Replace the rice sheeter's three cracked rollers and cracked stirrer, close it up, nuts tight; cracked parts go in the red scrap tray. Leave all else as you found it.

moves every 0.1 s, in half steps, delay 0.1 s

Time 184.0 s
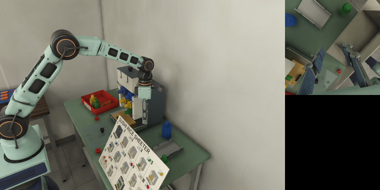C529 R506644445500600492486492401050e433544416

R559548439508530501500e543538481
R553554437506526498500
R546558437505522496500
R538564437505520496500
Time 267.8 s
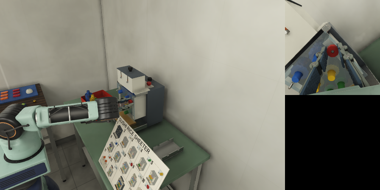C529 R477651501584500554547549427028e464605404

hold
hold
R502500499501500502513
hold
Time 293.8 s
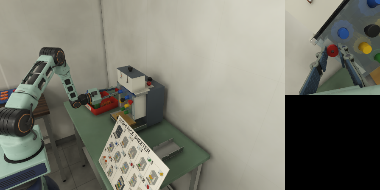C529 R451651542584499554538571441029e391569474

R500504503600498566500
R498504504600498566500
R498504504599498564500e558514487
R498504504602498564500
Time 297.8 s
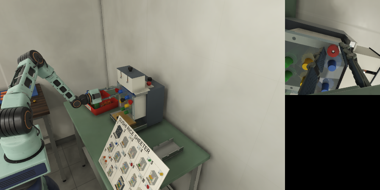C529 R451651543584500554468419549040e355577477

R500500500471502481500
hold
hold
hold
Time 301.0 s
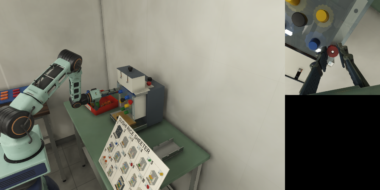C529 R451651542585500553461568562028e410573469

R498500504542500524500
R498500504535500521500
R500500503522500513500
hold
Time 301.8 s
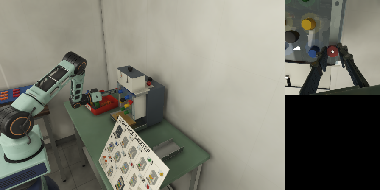C529 R451651542584500554450534580028e415576468

R498500501504500502500
hold
hold
R498500501509500506500
R498500501514500509500e514508495
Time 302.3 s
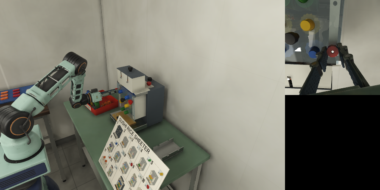C529 R451651542584500554449530580028e416576467

R498500501517500510500
R498500501517500510500
hold
hold
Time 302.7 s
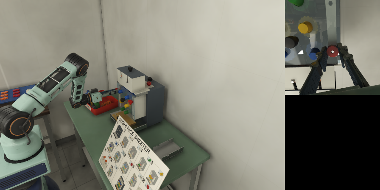C529 R451651542584500554448520583028e418577467

R498500501504500502513
hold
hold
hold
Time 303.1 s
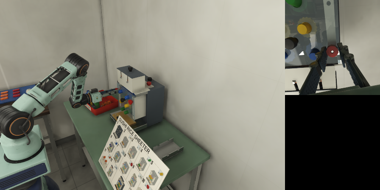C529 R451651543584499554447518583040e418577467

hold
R494500495
R483500487
R476502473491498494500e473482507
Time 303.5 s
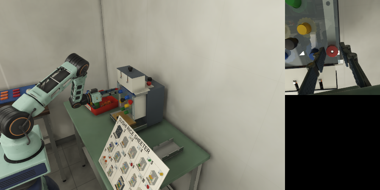C529 R450651542584499554447518583041e418577467

R472506458481496487500e463476510
R479510444462496476500e445468513
R494514438446496463500e443474514
R505516439433496450500
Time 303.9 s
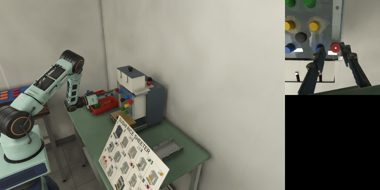C529 R445653534583500556448535578041e410572469

R514516445426498443500
R520514453423500440500
R524508458422502438500
R525504459425504438500
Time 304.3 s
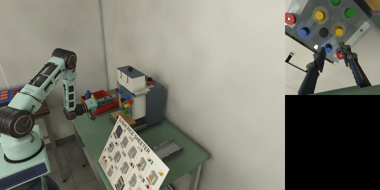C529 R448656521580496560477590537041e399571473

R529502459424506437500
R531498458422508438500
R534494455421510439500
R537490453422512441500
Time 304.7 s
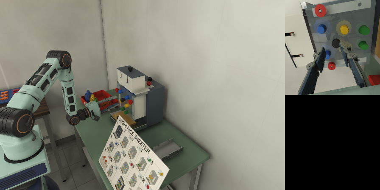C529 R454656512580493560523595480041e391573476

R541488450421512444500
R540488453421512449500
R540488456421510454500
R539490469433508462500
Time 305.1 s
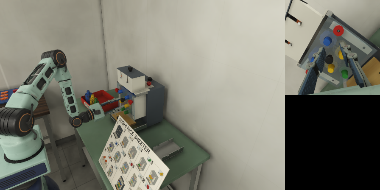C529 R463653501582495557551551431041e384573477

R542492479443508470500
R540496498463506483500
R538498512481502491500
R535500517
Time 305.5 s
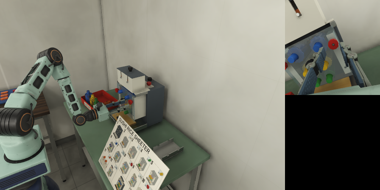C529 R471652498584499555554515417041e382572476

R526502515497500500500
R515500511
R508500504500502500460
hold
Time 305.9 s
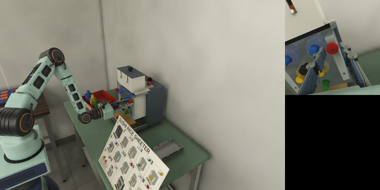C529 R477652501584500555554511417041e385572476

hold
hold
hold
hold
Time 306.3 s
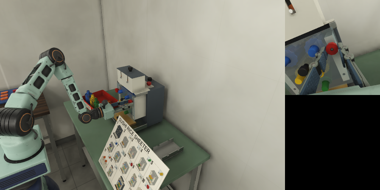C529 R477652501584499554554511416030e385572476

hold
hold
R500498500506498505500
R500498500514498509500
R500500500519500513500
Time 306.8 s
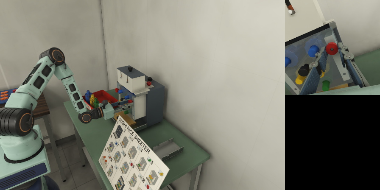C529 R477652501584500554554516417030e386571476

R500500500519500513500
R500500500514500509500
R500500500509500506500
R500500500508500504500
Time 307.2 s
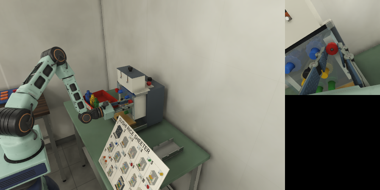C529 R477652501584500554552527419030e388570475

R500500500508500504500
R500500500508500504500
R500500500506500505500
R500500500505500504500
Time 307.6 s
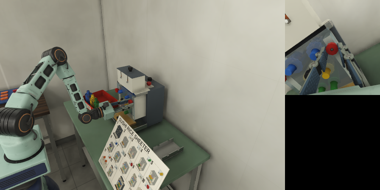C529 R477652501584500554552532421030e389570475

hold
hold
R499500498519500513500
R499500498535500524500
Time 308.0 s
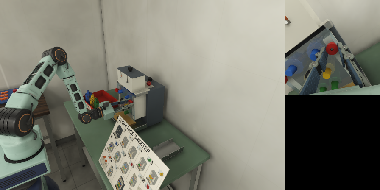C529 R477652502584499554550539423030e390570474

R500500497534500522500
R500500497522500513500
R500500497517500510500
R500500497515500511500
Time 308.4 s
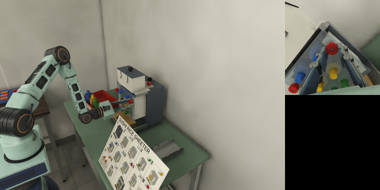C529 R477652502584499555545558432028e394568473

R500500497514500509500
R500500497510500507500
R502500496509500506500
hold
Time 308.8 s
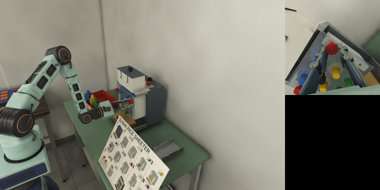C529 R477652502584500555542564436028e396568472

R502500496508500504500
R502500496509500506500
hold
hold
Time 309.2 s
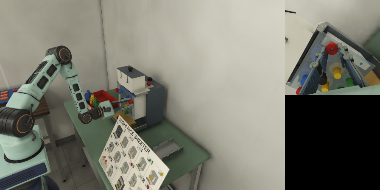C529 R477652502584499555541567438028e396568472

R500500500500500500500
hold
hold
hold
R502500499500500500513
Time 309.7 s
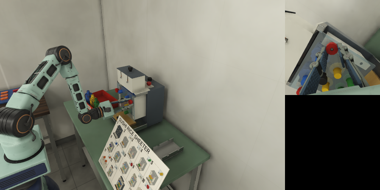C529 R477652502584500555541567438028e396567472

hold
hold
hold
hold
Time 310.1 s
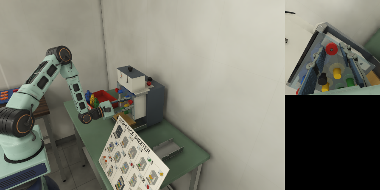C529 R477652502584500555541567438041e396568472

R494500495
R486500488501502502500
R474498482501504504500
R465496479498506504500
R466494480492512506500
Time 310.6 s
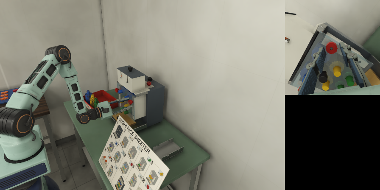C529 R473652499585501553538568437041e394565471

R472488486487520509500
R477484489485526513500
R484482492485528516500
R490480490481528519500
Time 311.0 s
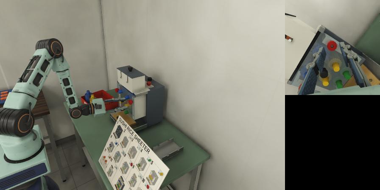C529 R467649496591512539523563426041e387552463

R493478488483526520500
R495476484484526522500
R499476481484526522500
R502474476484524522500
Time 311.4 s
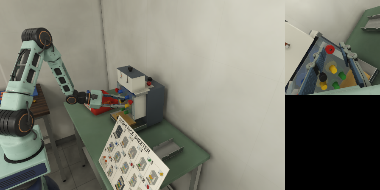C529 R466645493594528520501556417041e384542455

R508474470485522523500
R513472463487524527500
R518472460487524527500
R522472456488522528500
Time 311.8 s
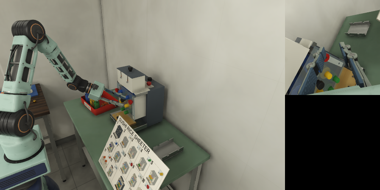C529 R468638486588548497474544414041e385532440

R526474451491520529500
R532474442494520529500
R535478440495520531500
R537482436498520531500
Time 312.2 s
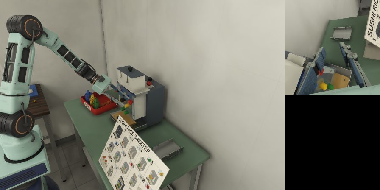C529 R474632474574565482453530417041e390528430

R541484430501520532500
R544486425501520532500
R546490424501520532500
R546496424504520532500
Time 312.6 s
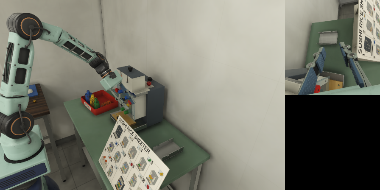C529 R483629459553580472435517426041e396526423

R545500423504520532500
R542504422504520532500
R538508427504518532500
R535510430504516532500
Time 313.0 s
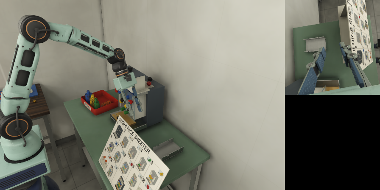C529 R492629442527591469422502437041e408530421

R533510434501516532500
R528512437501516532500
R522514442502514533500
R515514447503512535500
